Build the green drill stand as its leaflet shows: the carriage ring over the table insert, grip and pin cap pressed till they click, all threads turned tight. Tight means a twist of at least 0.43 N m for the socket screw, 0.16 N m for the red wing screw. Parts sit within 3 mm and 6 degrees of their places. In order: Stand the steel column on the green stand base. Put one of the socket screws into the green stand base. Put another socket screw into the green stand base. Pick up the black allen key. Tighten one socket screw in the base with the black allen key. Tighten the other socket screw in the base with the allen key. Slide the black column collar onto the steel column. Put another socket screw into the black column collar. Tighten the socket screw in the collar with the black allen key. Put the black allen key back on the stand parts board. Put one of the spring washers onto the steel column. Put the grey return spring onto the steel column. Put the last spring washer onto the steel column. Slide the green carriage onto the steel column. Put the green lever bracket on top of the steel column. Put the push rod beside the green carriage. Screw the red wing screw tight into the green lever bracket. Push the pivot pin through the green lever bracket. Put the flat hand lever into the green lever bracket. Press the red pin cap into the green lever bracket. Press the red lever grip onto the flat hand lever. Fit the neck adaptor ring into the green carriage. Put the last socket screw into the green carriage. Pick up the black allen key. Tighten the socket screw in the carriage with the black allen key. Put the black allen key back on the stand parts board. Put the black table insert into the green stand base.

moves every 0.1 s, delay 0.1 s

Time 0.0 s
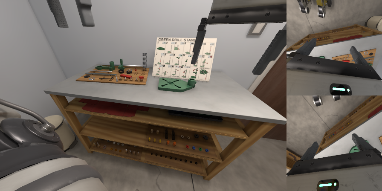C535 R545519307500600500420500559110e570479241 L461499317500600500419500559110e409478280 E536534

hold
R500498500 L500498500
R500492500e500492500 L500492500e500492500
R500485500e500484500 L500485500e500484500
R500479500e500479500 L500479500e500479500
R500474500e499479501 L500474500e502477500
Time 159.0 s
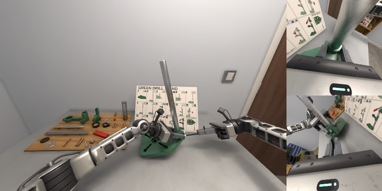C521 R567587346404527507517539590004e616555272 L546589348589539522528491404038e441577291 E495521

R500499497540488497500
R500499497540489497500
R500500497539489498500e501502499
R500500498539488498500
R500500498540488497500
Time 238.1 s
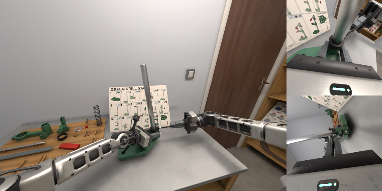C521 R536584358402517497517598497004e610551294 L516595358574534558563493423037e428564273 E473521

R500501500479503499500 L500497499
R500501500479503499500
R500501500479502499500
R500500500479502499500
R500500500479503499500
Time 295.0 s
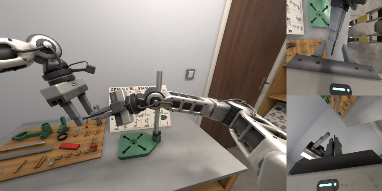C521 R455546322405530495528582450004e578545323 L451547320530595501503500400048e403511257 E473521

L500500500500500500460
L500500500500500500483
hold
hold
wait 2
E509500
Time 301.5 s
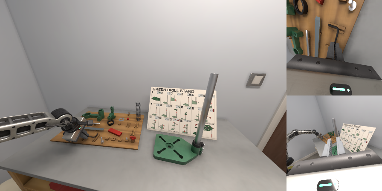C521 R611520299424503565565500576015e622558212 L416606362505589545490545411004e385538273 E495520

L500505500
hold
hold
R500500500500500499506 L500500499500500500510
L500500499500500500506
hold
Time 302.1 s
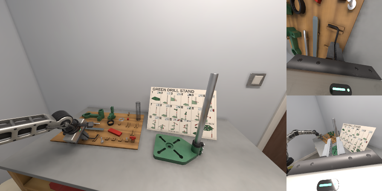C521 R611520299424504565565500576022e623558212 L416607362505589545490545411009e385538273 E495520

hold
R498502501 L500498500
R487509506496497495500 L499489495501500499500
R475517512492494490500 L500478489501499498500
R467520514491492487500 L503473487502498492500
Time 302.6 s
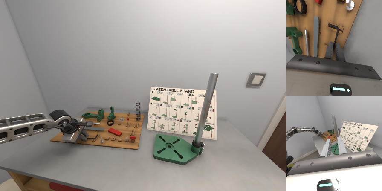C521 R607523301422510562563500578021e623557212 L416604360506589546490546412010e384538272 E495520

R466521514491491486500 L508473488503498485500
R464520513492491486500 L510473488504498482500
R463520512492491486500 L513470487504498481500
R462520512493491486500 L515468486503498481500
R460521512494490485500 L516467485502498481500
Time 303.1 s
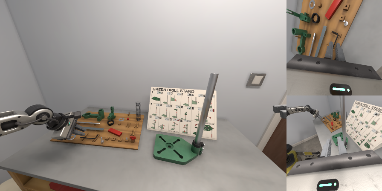C521 R588534309420539545548499587021e626549220 L421589353528581552508552415010e377536260 E495520

R457521512494491485500 L516467485502498481500
R455521512495492485500 L516467484501498481500
R455521513496492486500 L517466484500499481500
R455521513496493486500 L518465484500500481500
R454520513496494486500 L518465483500500481500
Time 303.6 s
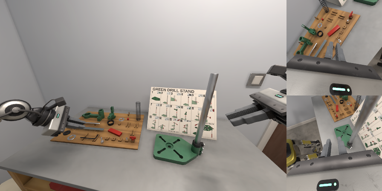C521 R564546315428564527533496594021e628541237 L430570344552566555529547416010e372537249 E495520

R454519514497494487500 L517464483499500481500
R455520514498495488500e486481547 L517464483499501480500
R456521515498496489500 L517464483499501480500
R456520516499497489500 L517464482498502481500
R456521517498497489500 L517463482498503481500
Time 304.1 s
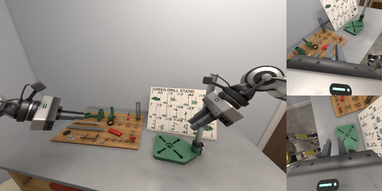C521 R540557323443581517522495597021e623531262 L439551335572544553543532415010e370538241 E495520

R457521519498497489500 L517463483497503481500
R458521521498498489500 L517464482497503482500
R459521523499498490500e457488542 L516464482497504482500
R461521525499498490500e453489538 L515464483497505482500
R461521526498499489500 L514466484497505483500
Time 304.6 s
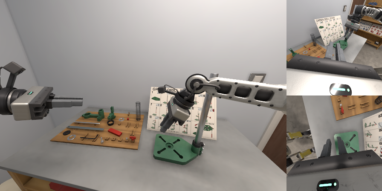C521 R517568334460591511516495599021e603524288 L448531325586519546545512411010e369538237 E495520

R462522526498499489500 L512471485497504485500
R463523526498499488500 L507481490498503490500
R464523527498499488500 L503491496499502495500
R464524528497500487500 L501497499
R466524527497500487500
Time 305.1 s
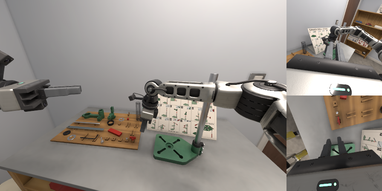C521 R496581348481598506512497599021e571523305 L453520320591504541541500409010e369538236 E495520

R472523523497500488500
R480521517497500489500
R489514510498500492500
R496506505
hold
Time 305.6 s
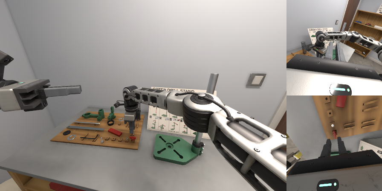C521 R484591357500600500512500599021e537532306 L453520320591504541541500409010e369538236 E495520

R501500502
hold
hold
hold
R501511500499501499500
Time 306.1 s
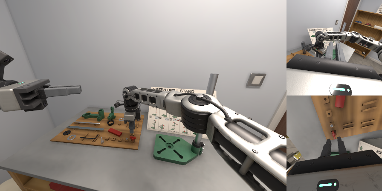C521 R484591357500600500512500599021e536532306 L453520320591504541541500409010e369538236 E495520

R501521500
R500522500
R500518500
R500515500
R500512500
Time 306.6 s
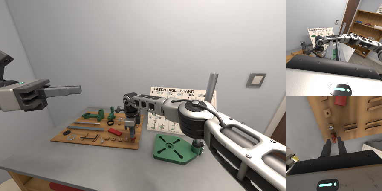C521 R485600357501600499513501599021e534537306 L453520320591504541541500409010e369538236 E495520

R500507500
hold
hold
hold
R500500500500500500479
hold
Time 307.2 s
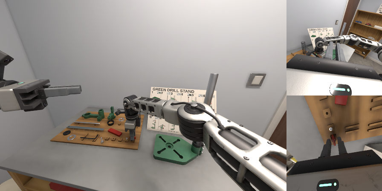C521 R485603357501600499513500599021e534539306 L453520320591504541541500409010e369538236 E495520

hold
hold
R500494501
R500484501
R500476499502501502500
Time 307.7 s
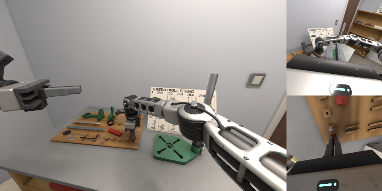C521 R485602357501600499513501599005e534538306 L453520320591504541541500409010e369538236 E495520

R500474496504503504500
R503475489505505507500
R505475482506506509500
R506474477507507511500
R507470473507507513500e551474493
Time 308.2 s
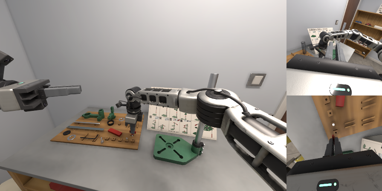C521 R486589353492599508519494598005e549528308 L453520320591504541541500409010e369538236 E495520

R510467470508507515500 Le501497498
R512465470508506516500
R513464472508505516500
R515464478507505516500
R519464484507504517500
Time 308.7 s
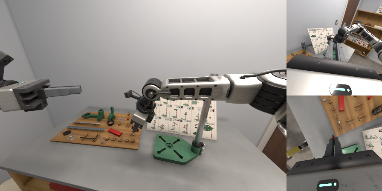C521 R491571338467591525534486593005e577516301 L453520320591504541541500409010e369537236 E495520

R524465490507503517500
R528466493507503517500
R530466496507503517500
R533466498507502517500
R537466499507502518500
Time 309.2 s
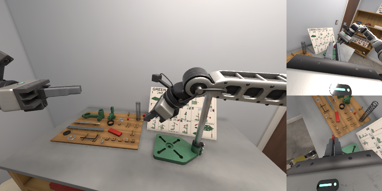C521 R506550332441570541545486588005e608521282 L453520320591504541541500409010e369537236 E495520

R540466500507502518500
R542467500507501518500
R544468500507501517500
R546470499506501517500
R548472498506501518500
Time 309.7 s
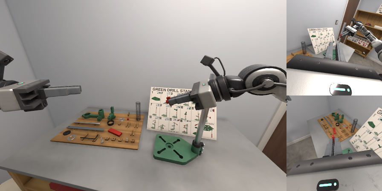C521 R526534331425544549551491586005e622531263 L453520320591504541541500409010e369537236 E495520

R549475496506500518500
R549479494507500518500
R546484492506500517500
R539489491505500514500e502513468 Le499500500
R523494494503499508500
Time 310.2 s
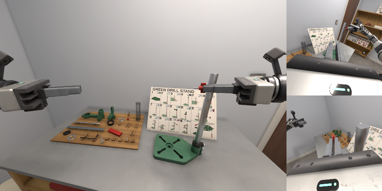C521 R552522329416512554554498584005e628540238 L453520320591504541541500409010e369537236 E495520

R507497497502499503500
hold
R499500500500500500500
B500500499
B500500491
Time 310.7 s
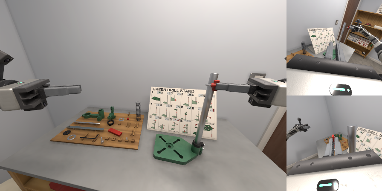C521 R558520327416504553553500585005e628542234 L453520320591504541541500409010e369537236 E495520

B500500476
L501500500 B500500460
L502500500 B500500446
R501500499 B500500437
L501500501 B500500432
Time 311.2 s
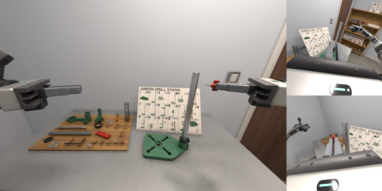C521 R558520327416504553553500585005e628542237 L453520320591504541541500409010e369537233 E495520

B500500432
L500500500 B500500437
B500500447
B500500461
R499500501 B500500477
